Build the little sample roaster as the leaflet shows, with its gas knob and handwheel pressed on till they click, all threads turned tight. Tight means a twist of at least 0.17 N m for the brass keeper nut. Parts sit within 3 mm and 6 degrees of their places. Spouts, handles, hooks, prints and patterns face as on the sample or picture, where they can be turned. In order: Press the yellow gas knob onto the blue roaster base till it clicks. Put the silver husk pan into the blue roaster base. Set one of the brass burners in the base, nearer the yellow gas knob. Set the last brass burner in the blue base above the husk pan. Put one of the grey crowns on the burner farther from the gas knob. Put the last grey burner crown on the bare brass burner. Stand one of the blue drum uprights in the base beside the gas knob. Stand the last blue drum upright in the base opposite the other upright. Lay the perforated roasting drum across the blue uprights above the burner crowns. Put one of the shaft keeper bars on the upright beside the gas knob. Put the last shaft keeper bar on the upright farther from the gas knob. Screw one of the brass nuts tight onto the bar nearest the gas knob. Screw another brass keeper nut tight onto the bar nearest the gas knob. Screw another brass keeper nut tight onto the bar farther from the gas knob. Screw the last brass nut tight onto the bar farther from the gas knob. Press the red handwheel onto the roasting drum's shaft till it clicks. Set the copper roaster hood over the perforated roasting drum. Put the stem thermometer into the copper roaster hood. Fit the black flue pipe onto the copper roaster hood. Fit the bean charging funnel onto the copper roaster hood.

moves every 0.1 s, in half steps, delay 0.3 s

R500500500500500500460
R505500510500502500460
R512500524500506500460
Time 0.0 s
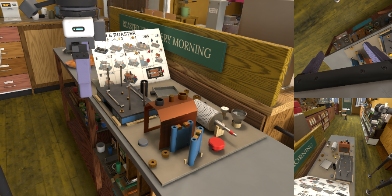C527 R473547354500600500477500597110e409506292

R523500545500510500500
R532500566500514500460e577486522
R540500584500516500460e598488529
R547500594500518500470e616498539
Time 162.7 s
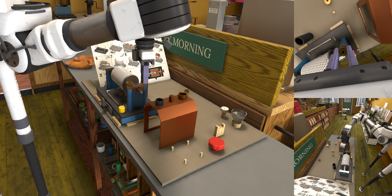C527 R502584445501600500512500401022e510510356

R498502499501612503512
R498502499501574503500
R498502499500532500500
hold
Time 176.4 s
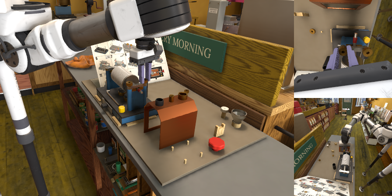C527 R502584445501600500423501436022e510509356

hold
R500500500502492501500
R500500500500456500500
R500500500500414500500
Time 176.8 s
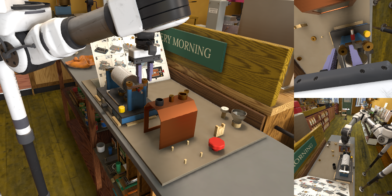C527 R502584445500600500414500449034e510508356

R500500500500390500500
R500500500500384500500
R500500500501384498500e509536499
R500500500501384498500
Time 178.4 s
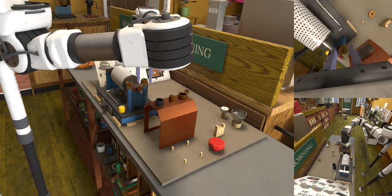C527 R502584445500600500600500498034e514526355

hold
hold
R498500499500500500494
hold
hold
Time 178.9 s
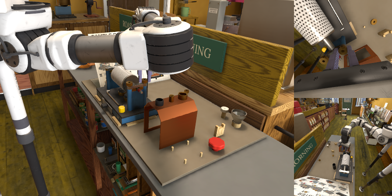C527 R502584445500600501598500520024e514527355

R498500499500546500500
R498500499500590500500
R498500499500616500500
R500500500499612502500
R500500500500472500500
hold
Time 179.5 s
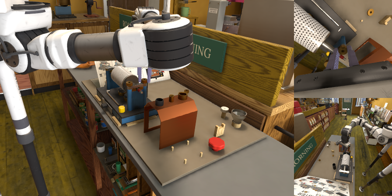C527 R502584445500600501600500492024e514525355

hold
hold
hold
R500500500501506498500
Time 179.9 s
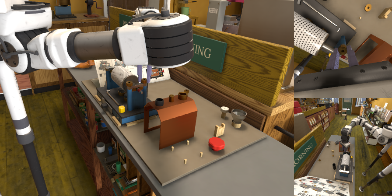C527 R502584445500600500599500483022e514524355

R500500500501514498500
R500500500500516500500
R500500500500516500500
hold
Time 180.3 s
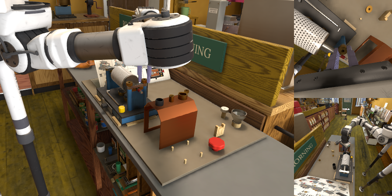C527 R502584445500600501598500482022e514524354

hold
hold
R500500500500506500500
R500500500500510500500
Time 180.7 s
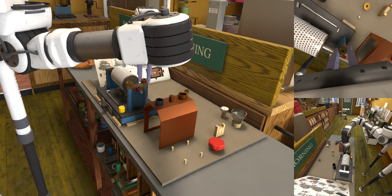C527 R502584445500600501596500474022e513524354

R500500500500512500500
R500500500500512500500
hold
hold
hold
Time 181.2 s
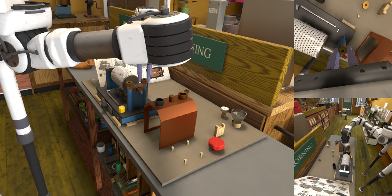C527 R502584445500600501595500469022e513523354

R500500500500508500500
R500500500500514500500
R500500500500512500500
hold
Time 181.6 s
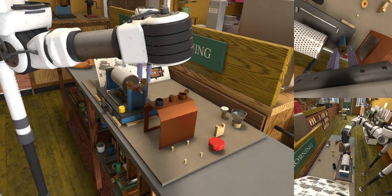C527 R502584445500600501594500466022e513523354

hold
R502500501500542500500
R502500501500584500500e499492502
R502500501500606500500
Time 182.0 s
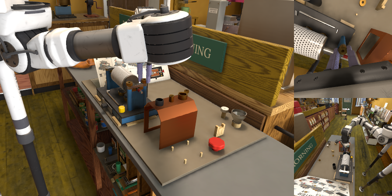C527 R502584445500600501592500460022e513523354

R502500501502604501500
R500500500500488500500
hold
hold
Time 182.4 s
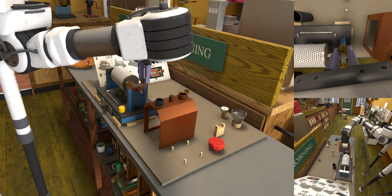C527 R502584445500600501559500420024e513521355

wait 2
R500500500500506500500
R500500500500512500500
R500500500500516500500
R500500500500516500500
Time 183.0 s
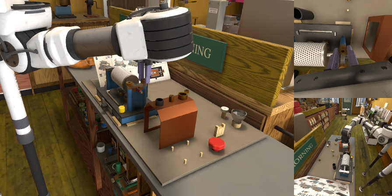C527 R502584445500600501570500429022e513521355

R500500500500512500500
hold
hold
R500500500500502500514
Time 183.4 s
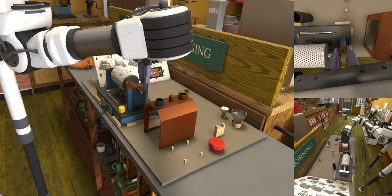C527 R502584445501600501566500425023e513521355

hold
hold
hold
hold
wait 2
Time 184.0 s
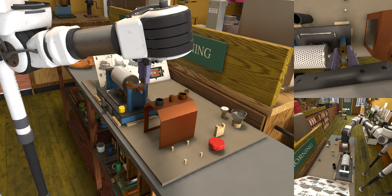C527 R502584445501600500563500422028e513520355

hold
R502484501500498500500
R506472502500492500500
R522472509500474500503
R539484515500452500500
R553492523500438500500
